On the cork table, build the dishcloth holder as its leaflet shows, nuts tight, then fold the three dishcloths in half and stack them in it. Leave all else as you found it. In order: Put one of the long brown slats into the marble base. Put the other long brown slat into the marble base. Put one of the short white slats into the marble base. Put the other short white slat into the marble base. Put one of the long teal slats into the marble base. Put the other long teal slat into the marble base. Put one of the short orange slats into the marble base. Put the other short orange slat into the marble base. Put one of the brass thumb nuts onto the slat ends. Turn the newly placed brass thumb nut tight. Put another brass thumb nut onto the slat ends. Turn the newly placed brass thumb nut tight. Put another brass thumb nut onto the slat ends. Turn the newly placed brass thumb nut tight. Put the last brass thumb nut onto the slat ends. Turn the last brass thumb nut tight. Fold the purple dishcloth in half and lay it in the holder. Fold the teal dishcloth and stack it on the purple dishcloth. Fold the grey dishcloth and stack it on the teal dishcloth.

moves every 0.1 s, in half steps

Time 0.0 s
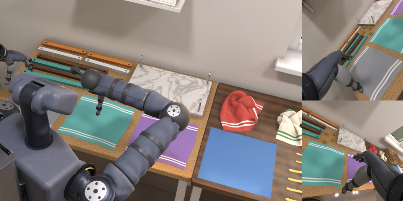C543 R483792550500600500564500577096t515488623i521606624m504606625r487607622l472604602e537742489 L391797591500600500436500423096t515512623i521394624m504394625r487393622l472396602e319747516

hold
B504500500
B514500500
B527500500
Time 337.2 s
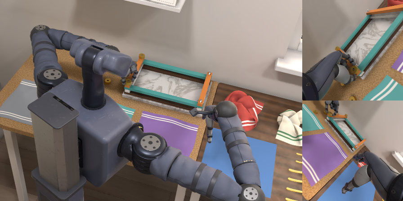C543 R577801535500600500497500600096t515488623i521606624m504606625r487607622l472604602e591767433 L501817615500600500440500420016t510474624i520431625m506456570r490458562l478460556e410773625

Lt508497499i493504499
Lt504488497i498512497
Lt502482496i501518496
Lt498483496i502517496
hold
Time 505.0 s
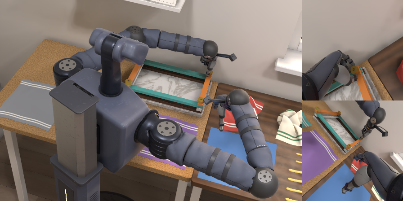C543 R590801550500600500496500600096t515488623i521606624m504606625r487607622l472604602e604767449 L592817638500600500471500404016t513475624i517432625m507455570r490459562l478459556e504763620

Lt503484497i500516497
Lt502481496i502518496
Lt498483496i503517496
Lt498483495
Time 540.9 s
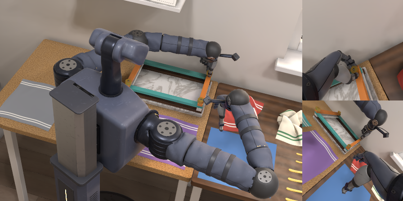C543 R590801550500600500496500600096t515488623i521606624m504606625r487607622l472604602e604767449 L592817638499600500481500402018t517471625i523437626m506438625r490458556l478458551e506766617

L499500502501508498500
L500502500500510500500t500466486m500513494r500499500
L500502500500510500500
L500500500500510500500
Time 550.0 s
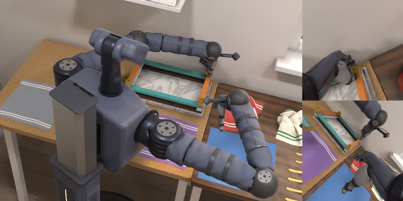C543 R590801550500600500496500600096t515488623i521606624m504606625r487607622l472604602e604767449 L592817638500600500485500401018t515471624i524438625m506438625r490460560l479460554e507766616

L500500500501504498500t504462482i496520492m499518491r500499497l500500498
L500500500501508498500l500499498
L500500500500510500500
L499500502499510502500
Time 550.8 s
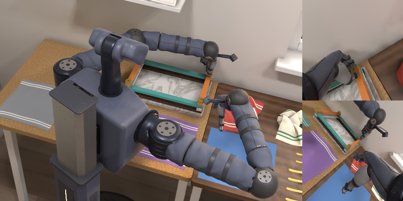C543 R589801550500600500496500600096t515488623i521606624m504606625r487607622l472604602e604767449 L592817638500600500473500404017t517471624i522437625m503441624r490458556l478458551e504766619

L500500503500510500500
L500500503500510500500t501463482i498522491m503514492r500499500
L500500503500510500500
L502500501500510500500t498462482m502514493
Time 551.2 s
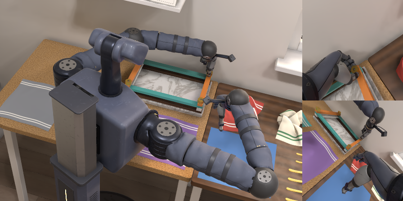C543 R589801550500600500496500600096t515488623i521606624m504606625r487607622l472604602e604767449 L592817638500600501467500406017t520471624i522436625m505442624r490458556l478458551e502766621

L504500501498510499500
L506500499498510499500t495462482i498524491m500513494
L504500501500510500500
L504500501501510498500t494462482m501512493
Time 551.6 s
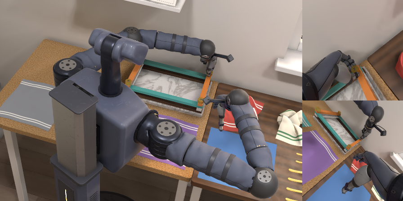C543 R589801550500600500496500600096t515488623i521606624m504606625r487607622l472604602e604767449 L592817638499600500461500408017t521471624i522436625m505442624r490457556l478458551e501766622

L504500501500510497500
L506500499498512499500t493462481
L506500499498510499500
Lt492462482m500512494
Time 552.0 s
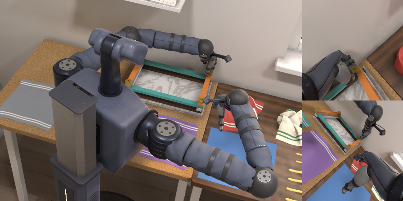C543 R589801550500600500496500600096t515488623i521606624m504606625r487607622l472604602e604767449 L591817639500600500455500410014t511469623i523436625m506443624r490457556l478458551e499767624

L505498497498504499500t502466484
L505498494498506499500t514468485i497523491m499515492
R500498497 Lt514481492i498521492m499516492
L497498488500504500500t514484493
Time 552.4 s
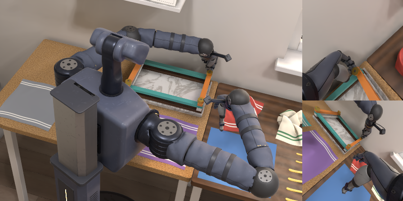C543 R590802551500600500496500600096t515488623i521606624m504606625r487607622l472604602e604767449 L592817640500600501453501412000t505448615i522443624m504443624r490457556l478458551e499767624

Lt513483492i497520491m500519490
Lt512482491i492519492m503521489
Lm502522489
L501500480497504500500t510483490m498524488
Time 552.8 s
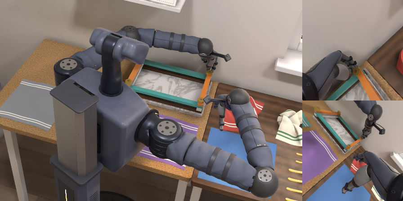C543 R590801551500600500496500600096t515488623i521606624m504606625r487607622l472604602e604767449 L592817641500600501453501412000t509445616i526446625m506441626r490457556l478458551e499767624

L499500482t510483490i493520491m499525487
Lt511482490m499525486
Li494521490
Li494522490m498526485
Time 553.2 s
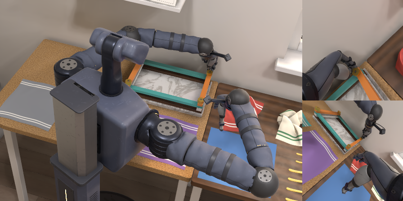C543 R590801551500600500496500600096t515488623i521606624m504606625r487607622l472604602e604767449 L593817641501600501453501412000t510444616i525446626m507441628r490457556l478458551e499767624

Li495521490m498525486
L497500482t507496497i497511494m499516490r500500502l500501501
L497498482t505520506i499493499m499497496r500501504l501502503
L497494482t502536508i500479500m500486497r500501506l501502507
L497490482t502541509i500479501m499484499r500501504l500501504e504488498
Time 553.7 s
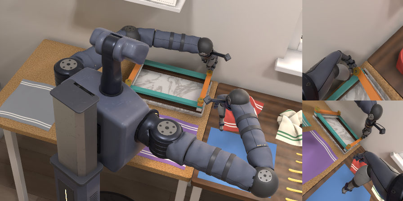C543 R590802551500600500496500600096t515488623i521606624m504606625r487607622l472604602e604767449 L592817641500600501453501412000t512447616i524434625m507433625r490458561l479460556e499766624

L501484480t503549508i500482500l500501503
L500482477t505552507i500493500r500500502l500500502
L500494487t507543501i500498500m499497500
L502492501t502505500r500500502
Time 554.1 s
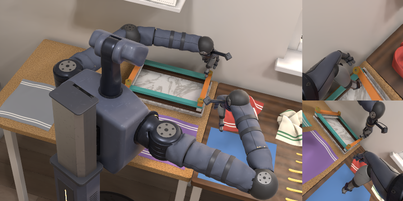C543 R590801550500600500497500600096t515488623i521606624m504606625r487607622l472604602e604767449 L592814638500600500452500412063t518501623i524423626m506423626r490459563l478460558e499764624

L499484502t499488501r500500502l500500501
L497478495t498482501
L491476485t498489500r500501501
L483474479r500501501l501500501
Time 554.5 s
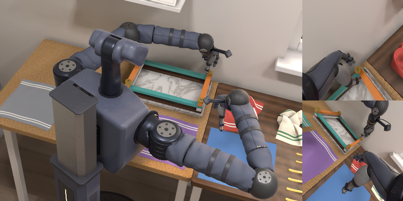C543 R590801550500600500496500600096t515488623i521606624m504606625r487607622l472604602e604767449 L591809636500600500452500412047t515485624i524423626m506423625r490459565l478461559e498762624

L472474470
L466478463t500499500
L462480457
L464482459e483482512
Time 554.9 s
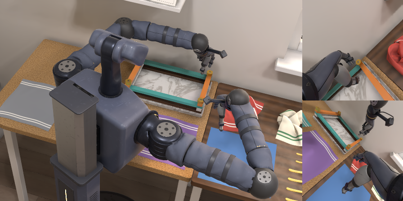C543 R590801550500600500496500600096t515488623i521606624m504606625r487607622l472604602e604767449 L584804628501600500452501412045t515483624i524423626m506423625r490460566l479461560e493759628

L478490473
hold
hold
hold
